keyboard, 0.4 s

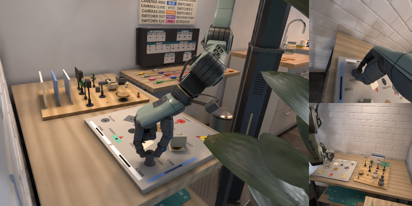R 6 346 462, -4 100 -2, -99 -4 -9, 8, tips 20 38 148, 21 76 150, 8 54 77, -13 51 68. Base. Camera 397, 2 40 92, 100 -5 0

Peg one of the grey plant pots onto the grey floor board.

> f11 s1 x8 thumb 0 1 0
